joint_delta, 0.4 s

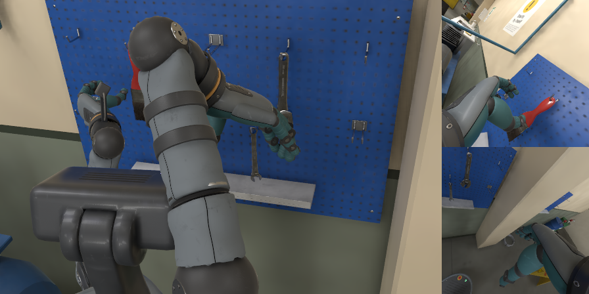R joints 168 -4 -90 45 -56 115 -123, 260 53 453, 0 0 -100, 100 0 0, 96, tips 15 -12 123, 21 106 124, 4 106 125, -13 107 122, -28 104 102. L joints -1 60 67 128 -2 -96 104, 228 619 337, 73 68 -7, 68 -73 -9, 49, tips 14 -15 124, 23 -78 125, 6 -78 125, -9 -40 66, -21 -39 60. Torso joints 856. Camera -10 -442 842, 36 75 -54, 88 -47 -6

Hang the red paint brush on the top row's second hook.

done
